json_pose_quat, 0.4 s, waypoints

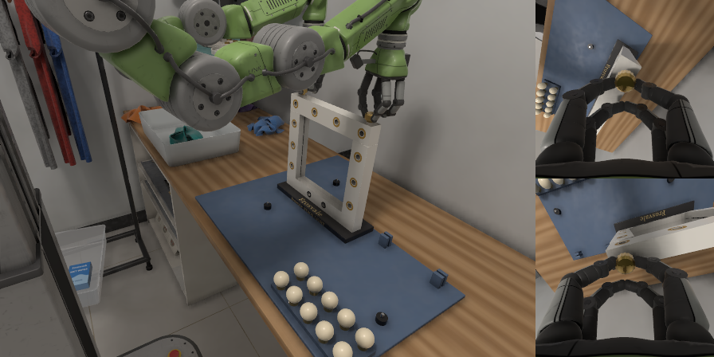R 659 -132 1136, -1 1 -100, 21 98 1, 18, tips 18 -16 145, 18 18 145, -18 4 140, -18 -5 140. L 651 122 1136, 1 0 -100, 87 49 1, 18, tips 17 17 145, 18 -17 145, -18 -5 140, -18 4 140. Base. Camera 41 -646 1391, 46 74 -50, 86 -52 2
{"right": {"position": [0.659, -0.132, 1.136], "rotation": [0.003, -0.107, -0.994, -0.003], "gripper": 0.018, "thumb": [0.018, -0.016, 0.145], "index": [0.018, 0.018, 0.145], "middle": [-0.018, 0.004, 0.140], "ring": [-0.018, -0.005, 0.140]}, "left": {"position": [0.651, 0.122, 1.136], "rotation": [0.004, 0.507, 0.862, 0.001], "gripper": 0.018, "thumb": [0.017, 0.017, 0.145], "index": [0.018, -0.017, 0.145], "middle": [-0.018, -0.005, 0.140], "ring": [-0.018, 0.004, 0.140]}, "base": [0.000, 0.000, 0.000]}

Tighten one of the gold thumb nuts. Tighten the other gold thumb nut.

{"right": {"position": [0.650, -0.146, 1.139], "rotation": [-0.004, -0.555, -0.832, 0.000], "gripper": 0.003, "thumb": [0.018, 0.020, 0.122], "index": [0.018, -0.035, 0.103], "middle": [-0.018, -0.032, 0.111], "ring": [-0.018, 0.032, 0.111]}, "left": {"position": [0.633, 0.125, 1.136], "rotation": [0.000, 0.850, 0.527, 0.002], "gripper": 0.003, "thumb": [0.019, -0.021, 0.120], "index": [0.018, 0.034, 0.104], "middle": [-0.018, 0.032, 0.111], "ring": [-0.018, -0.032, 0.111]}}
